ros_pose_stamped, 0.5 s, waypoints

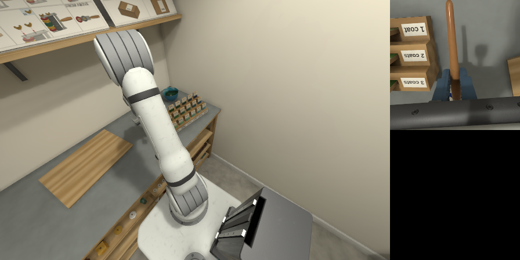R 524 -192 973, 7 -11 -99, 17 98 -10, 14. Base. Camera -33 87 1574, 37 -53 -76, -82 -57 0
pose: {position: {x: 0.5241, y: -0.1924, z: 0.9731}, orientation: {x: 0.085, y: 0.994, z: -0.052, w: 0.038}}
gripper: {position: 0.0142}
base: {forward: 0.0000, left: 0.0000, turn_left: 0.000}

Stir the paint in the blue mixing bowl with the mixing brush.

pose: {position: {x: 0.5579, y: -0.3444, z: 1.0828}, orientation: {x: -0.193, y: 0.946, z: -0.258, w: 0.038}}
gripper: {position: 0.0004}
base: {forward: 0.0000, left: -0.0001, turn_left: 0.000}
